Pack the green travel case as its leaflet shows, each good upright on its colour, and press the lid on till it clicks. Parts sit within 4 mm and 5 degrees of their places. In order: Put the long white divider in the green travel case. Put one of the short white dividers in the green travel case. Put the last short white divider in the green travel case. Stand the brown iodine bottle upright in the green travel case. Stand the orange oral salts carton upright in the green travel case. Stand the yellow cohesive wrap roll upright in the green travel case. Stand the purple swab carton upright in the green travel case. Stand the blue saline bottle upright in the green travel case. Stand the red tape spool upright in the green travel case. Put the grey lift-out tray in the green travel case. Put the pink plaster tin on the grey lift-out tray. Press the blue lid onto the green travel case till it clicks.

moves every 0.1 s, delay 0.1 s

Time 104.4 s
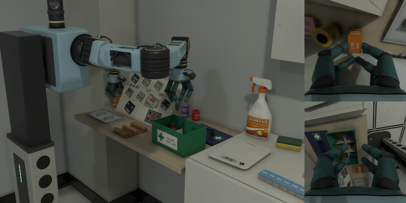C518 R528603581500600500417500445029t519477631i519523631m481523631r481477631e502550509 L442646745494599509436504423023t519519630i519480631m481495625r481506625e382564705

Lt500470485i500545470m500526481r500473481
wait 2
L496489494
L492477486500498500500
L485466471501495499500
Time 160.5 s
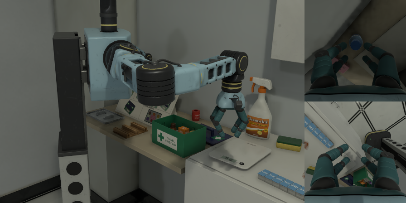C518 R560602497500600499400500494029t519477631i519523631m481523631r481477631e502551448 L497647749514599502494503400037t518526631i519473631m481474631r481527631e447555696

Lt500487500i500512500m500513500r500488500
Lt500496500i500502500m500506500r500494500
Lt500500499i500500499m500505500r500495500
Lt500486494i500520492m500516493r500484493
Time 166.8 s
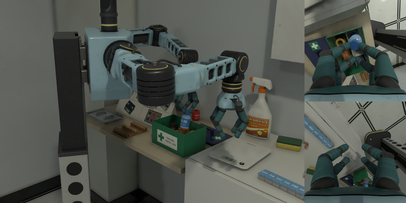C518 R560603497500600500400500494029t519477631i519523631m481523631r481477631e501551447 L535617591495598483408489461016t518514630i519482631m481496628r481505627e505549669

L498511501500497500500
L498523502500495500500
L498536502500495500500
L498542502
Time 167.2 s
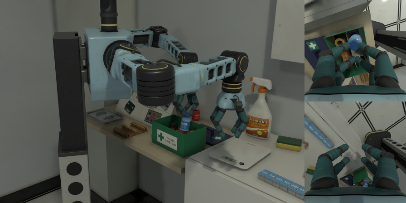C518 R560603497500600500400500494029t519477631i519523631m481523631r481477631e501551447 L535622592496598483410489458016t518514630i519482631m481496628r481505627e505550669

L499545501500498499500
L499545501
L498540501
L498534501
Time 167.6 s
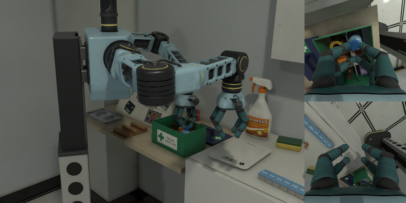C518 R560603497500600500400500494029t519477631i519523631m481523631r481477631e501551447 L535637592496598483411489456016t518514630i519482631m481496628r481505627e506557667

L498525501
L499518501
hold
L499504501
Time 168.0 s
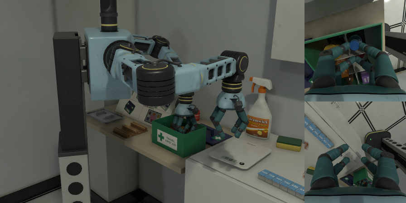C518 R560603497500600500400500494029t519477631i519523631m481523631r481477631e501551447 L535645592496598483411489456016t518514630i519482631m481496628r481505627e506562666

hold
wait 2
Lt500477489i500538476m500525481r500474482
Lt500492497i500515495m500509495r500491495
Lt500501500i500499500m500499500r500501500
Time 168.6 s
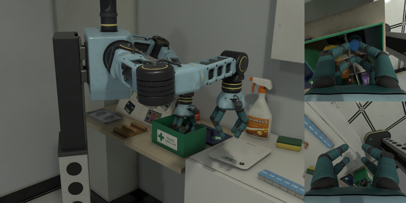C518 R560603497500600500400500494029t519477631i519523631m481523631r481477631e501551448 L535646592497598483411489456016t518514630i519482631m481496628r481505628e506563666

Lt500503500i500497500m500497500r500503500
Lt500504500i500495500m500496500r500505500
Lt500507500i500493500m500488502r500511502
Lt500507500m500487503r500512503
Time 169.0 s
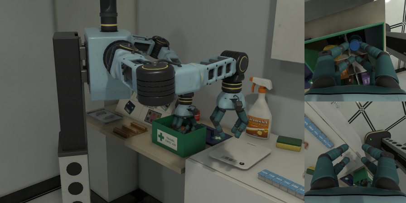C518 R560603497500600500400500494029t519477631i519523631m481523631r481477631e501551448 L535646592497598483411489456022t518517631i519479631m481492628r481508628e506563666

Lt500504500i500499499m500488502r500511502
Li500501499r500507501
Li500502500m500496501r500504501
hold
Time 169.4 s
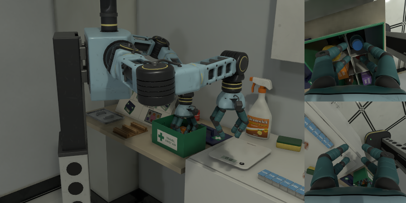C518 R560603497500600500400500494029t519477631i519523631m481523631r481477631e501551447 L534646592497598483411489456032t518524631i519476631m481480630r481520630e506563666

hold
L499499500m500499500r500501500e505488496
Le512470488
L499499500i500501500e518453480
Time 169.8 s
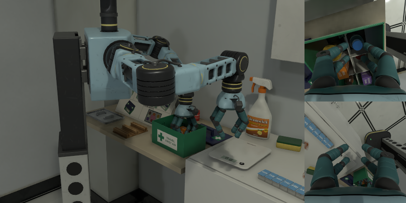C518 R560603497500600500400500494029t519477631i519523631m481523631r481477631e501551448 L534646592497598483411489456031t518524631i519477631m481478631r481522631e507562665

Le518444470
L499499501500500501500e516444463
Le512447459
Le508452457
